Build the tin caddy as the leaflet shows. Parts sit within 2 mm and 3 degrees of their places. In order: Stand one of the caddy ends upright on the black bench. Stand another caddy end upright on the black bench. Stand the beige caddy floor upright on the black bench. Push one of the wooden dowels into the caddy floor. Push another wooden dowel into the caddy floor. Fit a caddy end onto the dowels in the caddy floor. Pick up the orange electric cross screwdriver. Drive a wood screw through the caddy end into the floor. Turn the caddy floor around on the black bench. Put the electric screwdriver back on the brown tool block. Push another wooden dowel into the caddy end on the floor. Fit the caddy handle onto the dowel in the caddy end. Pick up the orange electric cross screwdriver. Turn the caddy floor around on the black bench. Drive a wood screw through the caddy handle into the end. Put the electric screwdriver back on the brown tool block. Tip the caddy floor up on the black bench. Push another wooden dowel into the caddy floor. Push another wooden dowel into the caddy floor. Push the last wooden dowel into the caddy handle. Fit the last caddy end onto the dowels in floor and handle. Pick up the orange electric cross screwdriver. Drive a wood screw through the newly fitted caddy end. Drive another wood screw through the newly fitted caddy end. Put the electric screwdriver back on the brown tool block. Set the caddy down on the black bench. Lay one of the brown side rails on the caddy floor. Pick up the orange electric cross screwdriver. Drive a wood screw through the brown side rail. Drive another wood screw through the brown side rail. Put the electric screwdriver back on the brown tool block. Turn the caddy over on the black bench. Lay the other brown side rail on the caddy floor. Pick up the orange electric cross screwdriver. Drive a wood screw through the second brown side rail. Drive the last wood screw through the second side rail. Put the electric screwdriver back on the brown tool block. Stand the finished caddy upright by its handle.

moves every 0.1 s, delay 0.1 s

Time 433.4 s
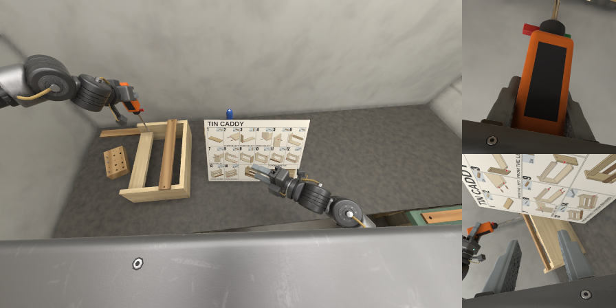C558 R520643321427534559526594478044e611629231 L407607391496565576400500495042e362550301

L551483534500515500500e528493531
L540493526500511500500e524498523
Re501501501 L526505517500507500500e515504514
L511512507501504500500e506507505
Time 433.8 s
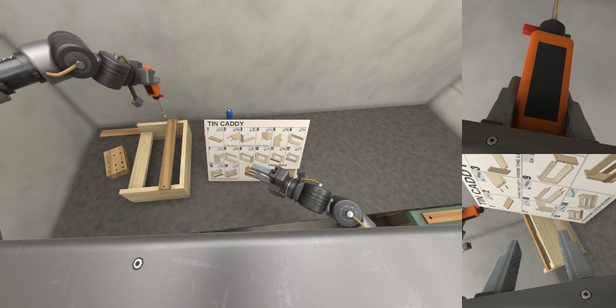C558 R520642321427534559526594478044e611629231 L426603403510565576401500513042e371548310

L502512501e501508500
L499508498
hold
hold
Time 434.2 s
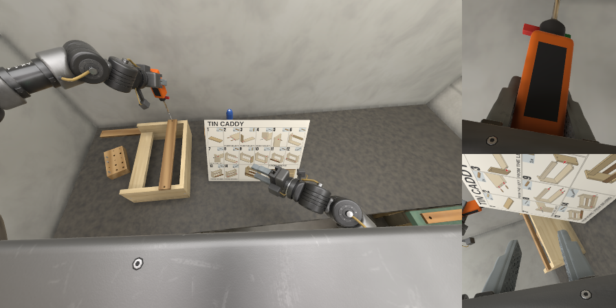C558 R521643321427534559526594478044e611629231 L428608404512564576401500516042e372551311

hold
L500501500499500500500
L499503500
L500505500
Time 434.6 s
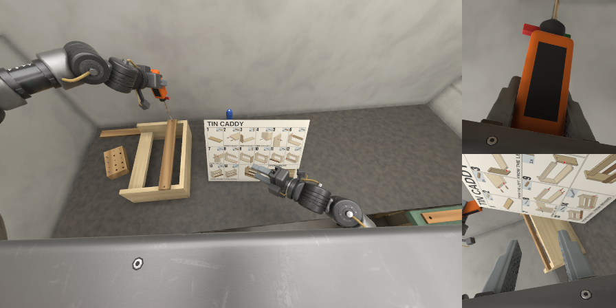C558 R520643321427534559526594478044e611629231 L427608404512564576401500516042e372551311

L501506499
L501505499
L500504499
hold
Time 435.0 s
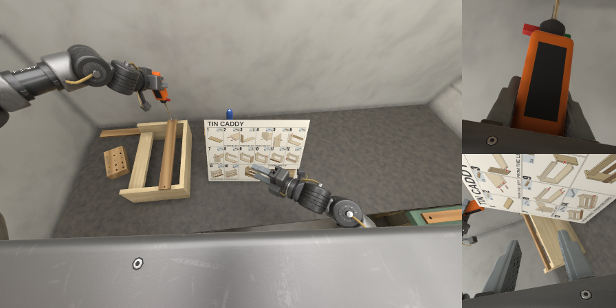C558 R520643321427534559526594478044e611629231 L428610404512565575401500516042e372553311

hold
hold
hold
hold
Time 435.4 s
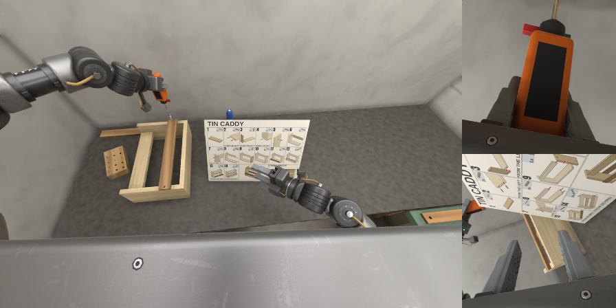C558 R521643321427534559526594478044e611629231 L428611404512565575401500516042e372553311

hold
hold
hold
L500499499
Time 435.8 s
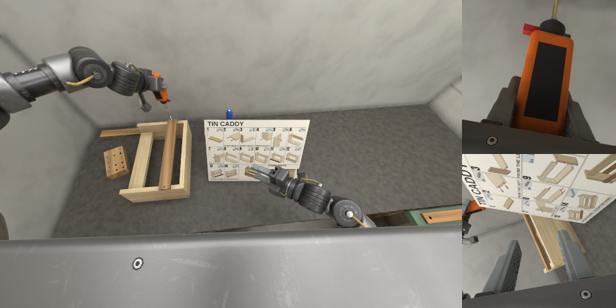C558 R521643321427534559526594478044e611629231 L427611404512565575401500516042e372553311

hold
hold
L500501499
L500504499
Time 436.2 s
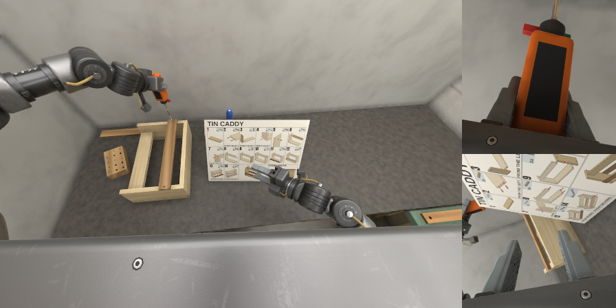C558 R521643321427534559526594478044e611629231 L427611404512565575401500516042e372553311

L500504499
hold
L500500500
hold
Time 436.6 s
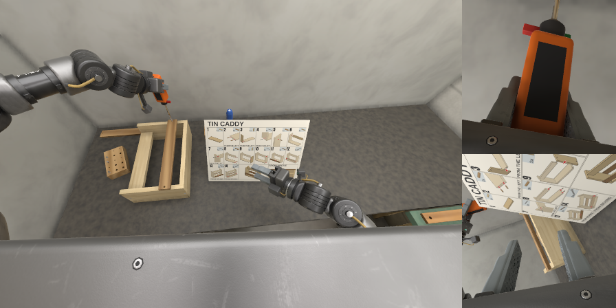C558 R521643321427534559526594478044e611629231 L427613404512565575401500516042e372554311

hold
hold
L500500499
hold
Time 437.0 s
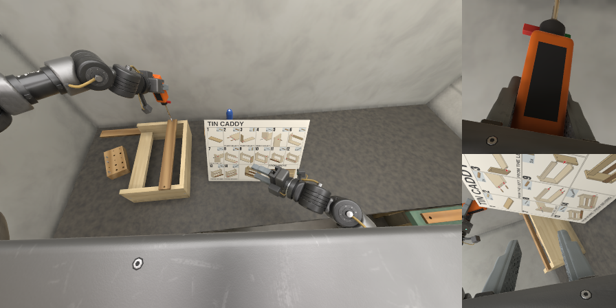C558 R521643321427534559526594478044e611629231 L427613404512565575401500516042e372554311

L500500499
L500501500
hold
hold
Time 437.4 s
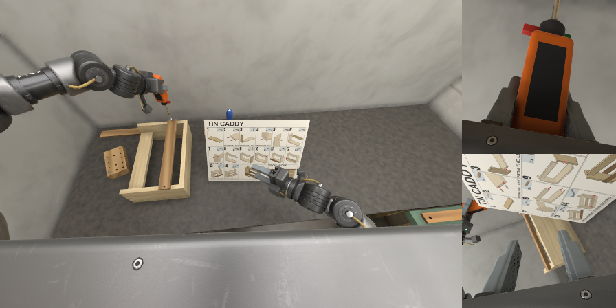C558 R521643321427534559526594478044e611629231 L427613404512565575401500516042e372554311

L500502499
hold
L500503500
L500503500
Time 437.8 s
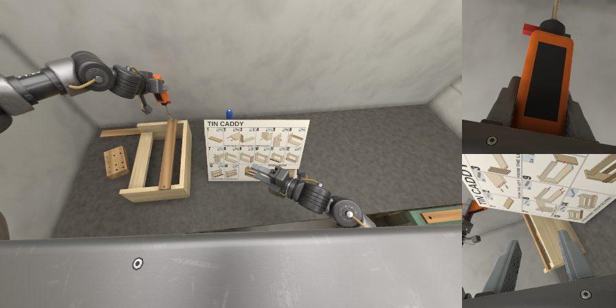C558 R520643321427534559526594478044e611629231 L427613404512564576401500516042e372555311

hold
L500504500
hold
hold
